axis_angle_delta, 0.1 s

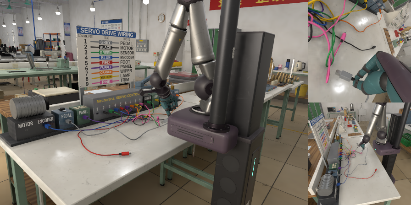R 278 -47 65, -28 -17 -94, 52 -86 0, 0, tips 15 38 125, 16 53 126, 6 44 66, -10 42 58, -22 40 53. Base. Camera -340 811 403, 63 -74 -25, -75 -66 4

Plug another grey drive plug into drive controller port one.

position: -0.7 -0.6 0.1; rotation: -0.11 0.08 -0.99 3.3; thumb: 0.1 1.1 -0.3; index: 0.2 -1.1 -0.3; middle: 0.0 0.0 0.0; ring: 0.0 0.0 0.0; little: 0.0 0.0 0.0
